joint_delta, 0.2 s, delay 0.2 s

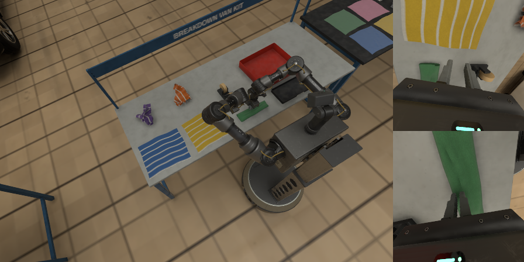R joints 109 -5 -113 92 -65 18 100, 485 18 35, 0 0 -100, -100 4 0, 8. L joints 127 29 -117 125 -67 0 93, 514 207 146, 37 1 -93, 93 1 37, 28. Torso joints 605. Base. Camera -134 696 1407, 43 -15 -89, -48 -87 -9

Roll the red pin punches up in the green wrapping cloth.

R492500497497504494497501 B500500500
